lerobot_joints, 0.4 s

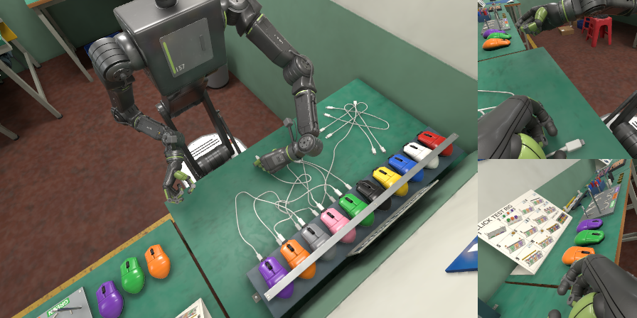R joints -25 12 -14 128 -55 -55 141, 408 -260 105, 92 16 -35, 17 -99 -1, 10, tips 17 29 107, 18 65 108, 6 43 74, -10 40 66, -22 39 59. L joints 56 21 -70 61 106 -85 -54, 416 64 33, -51 4 -86, 8 100 0, 10, tips 17 -29 106, 17 -65 108, 6 -43 74, -10 -40 66, -21 -39 59. Torso joints 457. Base. Camera 750 -243 855, -42 25 -87, 59 81 -5
{"right_j1.pos": -24.6, "right_j2.pos": 12.2, "right_j3.pos": -13.9, "right_j4.pos": 128.0, "right_j5.pos": -55.2, "right_j6.pos": -54.6, "right_j7.pos": 140.6, "right_grip.pos": 10, "right_thumb_x.pos": 17.5, "right_thumb_y.pos": 29.1, "right_thumb_z.pos": 106.6, "right_index_x.pos": 17.6, "right_index_y.pos": 64.8, "right_index_z.pos": 107.7, "right_middle_x.pos": 5.8, "right_middle_y.pos": 43.2, "right_middle_z.pos": 73.7, "right_ring_x.pos": -10.0, "right_ring_y.pos": 39.8, "right_ring_z.pos": 66.4, "right_little_x.pos": -21.5, "right_little_y.pos": 38.7, "right_little_z.pos": 59.5, "left_j1.pos": 56.1, "left_j2.pos": 21.4, "left_j3.pos": -69.7, "left_j4.pos": 61.4, "left_j5.pos": 106.0, "left_j6.pos": -84.9, "left_j7.pos": -53.7, "left_grip.pos": 10, "left_thumb_x.pos": 17.5, "left_thumb_y.pos": -29.4, "left_thumb_z.pos": 106.4, "left_index_x.pos": 17.4, "left_index_y.pos": -64.9, "left_index_z.pos": 108.0, "left_middle_x.pos": 6.3, "left_middle_y.pos": -43.4, "left_middle_z.pos": 74.0, "left_ring_x.pos": -9.8, "left_ring_y.pos": -40.2, "left_ring_z.pos": 66.2, "left_little_x.pos": -21.4, "left_little_y.pos": -39.1, "left_little_z.pos": 59.4, "t1.pos": 457.1, "forward.pos": 0.0, "left.pos": 0.0, "turn_left.pos": 0.0}

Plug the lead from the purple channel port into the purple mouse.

{"right_j1.pos": -24.6, "right_j2.pos": 12.2, "right_j3.pos": -13.9, "right_j4.pos": 128.0, "right_j5.pos": -55.3, "right_j6.pos": -54.5, "right_j7.pos": 140.7, "right_grip.pos": 11, "right_thumb_x.pos": 17.4, "right_thumb_y.pos": 28.5, "right_thumb_z.pos": 106.0, "right_index_x.pos": 17.6, "right_index_y.pos": 64.4, "right_index_z.pos": 107.6, "right_middle_x.pos": 5.7, "right_middle_y.pos": 43.3, "right_middle_z.pos": 73.9, "right_ring_x.pos": -10.0, "right_ring_y.pos": 39.8, "right_ring_z.pos": 66.5, "right_little_x.pos": -21.3, "right_little_y.pos": 38.8, "right_little_z.pos": 59.4, "left_j1.pos": 55.5, "left_j2.pos": 20.8, "left_j3.pos": -70.3, "left_j4.pos": 59.7, "left_j5.pos": 105.7, "left_j6.pos": -84.1, "left_j7.pos": -55.4, "left_grip.pos": 10, "left_thumb_x.pos": 17.4, "left_thumb_y.pos": -28.6, "left_thumb_z.pos": 106.5, "left_index_x.pos": 17.5, "left_index_y.pos": -65.2, "left_index_z.pos": 107.8, "left_middle_x.pos": 6.3, "left_middle_y.pos": -43.6, "left_middle_z.pos": 74.0, "left_ring_x.pos": -9.8, "left_ring_y.pos": -40.2, "left_ring_z.pos": 65.9, "left_little_x.pos": -20.8, "left_little_y.pos": -39.3, "left_little_z.pos": 58.8, "t1.pos": 457.3, "forward.pos": 0.1, "left.pos": 0.2, "turn_left.pos": 0.0}
